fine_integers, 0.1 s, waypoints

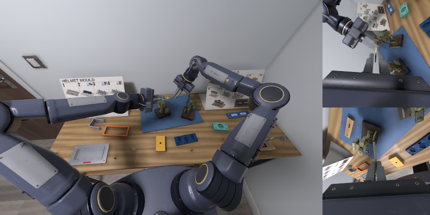R 528 -175 239, -6 46 -89, -76 -60 -26, 4. L 464 -78 298, 40 -81 -44, -52 19 -83, 13. Base. Camera 49 -12 743, 62 -10 -78, -15 -99 0
52775,-17452,23896,-24734,11111,3444,369,46441,-7835,29835,-10830,23981,-16468,1292,0,0,0

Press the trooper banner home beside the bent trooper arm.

52777,-17452,23899,-24803,11031,3445,0,46579,-8262,29834,-10966,23983,-16399,1292,38,-14,8
